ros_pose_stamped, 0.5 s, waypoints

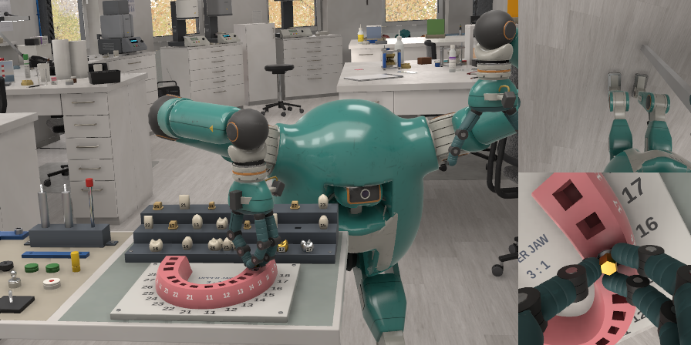R 601 -262 64, 0 -1 -100, 68 73 -1, 2, tips 0 -10 145, 12 13 146, -12 5 145. L 500 199 208, 0 0 -100, 0 -100 0, 126, tips 0 75 145, 12 -74 147, -12 -74 147. Base. Camera 1867 -270 510, -97 2 -22, 3 100 -4
right_pose: {position: {x: 0.6009, y: -0.2618, z: 0.0644}, orientation: {x: 0.364, y: 0.931, z: -0.006, w: 0.003}}
right_gripper: {position: 0.0020}
right_thumb: {thumb_x: 0.0000, thumb_y: -0.0099, thumb_z: 0.1452}
right_index: {index_x: 0.0115, index_y: 0.0132, index_z: 0.1458}
right_middle: {middle_x: -0.0115, middle_y: 0.0052, middle_z: 0.1451}
left_pose: {position: {x: 0.4997, y: 0.1987, z: 0.2077}, orientation: {x: 1.000, y: 0.000, z: -0.001, w: 0.001}}
left_gripper: {position: 0.1261}
left_thumb: {thumb_x: 0.0000, thumb_y: 0.0751, thumb_z: 0.1454}
left_index: {index_x: 0.0115, index_y: -0.0740, index_z: 0.1466}
left_middle: {middle_x: -0.0115, middle_y: -0.0740, middle_z: 0.1466}
base: {forward: 0.0000, left: 0.0000, turn_left: 0.000}

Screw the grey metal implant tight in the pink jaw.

right_pose: {position: {x: 0.5984, y: -0.2547, z: 0.0646}, orientation: {x: 0.819, y: 0.574, z: -0.004, w: 0.002}}
right_gripper: {position: 0.0000}
right_thumb: {thumb_x: 0.0000, thumb_y: -0.0035, thumb_z: 0.1425}
right_index: {index_x: 0.0115, index_y: 0.0109, index_z: 0.1450}
right_middle: {middle_x: -0.0115, middle_y: 0.0025, middle_z: 0.1441}
left_pose: {position: {x: 0.4992, y: 0.1993, z: 0.2083}, orientation: {x: 1.000, y: 0.000, z: 0.000, w: 0.001}}
base: {forward: 0.0000, left: 0.0002, turn_left: 0.000}
